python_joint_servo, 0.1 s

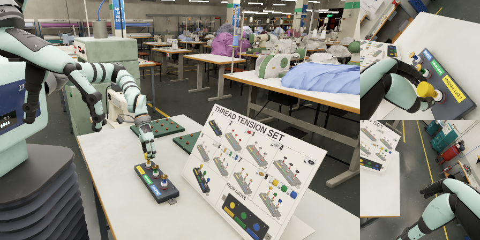R joints 105 94 -65 111 -117 98 -166, 468 -309 1225, 0 0 -100, 100 0 0, 81, tips 13 -10 103, 18 89 104, 3 90 105. L joints 48 77 -60 125 74 -45 27, 417 200 879, 1 -2 -100, -66 75 -3, 28, tips 13 -19 104, 20 -60 105, 5 -59 105. Torso joints 253. Base. Camera 664 -575 1336, -14 92 -37, 99 15 -1
right.servo_j([1.836, 1.648, -1.138, 1.941, -2.037, 1.709, -2.898])
right.gripper.move(0.081)
right.move_thumb(0.013, -0.010, 0.103)
right.move_index(0.018, 0.089, 0.104)
right.move_middle(0.003, 0.090, 0.105)
left.servo_j([0.831, 1.349, -1.050, 2.173, 1.297, -0.781, 0.476])
left.gripper.move(0.028)
left.move_thumb(0.013, -0.019, 0.104)
left.move_index(0.020, -0.060, 0.105)
left.move_middle(0.005, -0.059, 0.105)
torso.move(0.253)
base.move(0.000, 0.000, 0.000)

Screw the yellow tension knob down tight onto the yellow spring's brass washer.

left.servo_j([0.830, 1.349, -1.050, 2.174, 1.296, -0.779, 0.474])
left.gripper.move(0.022)
left.move_thumb(0.013, -0.023, 0.104)
left.move_index(0.020, -0.056, 0.105)
left.move_middle(0.005, -0.056, 0.105)
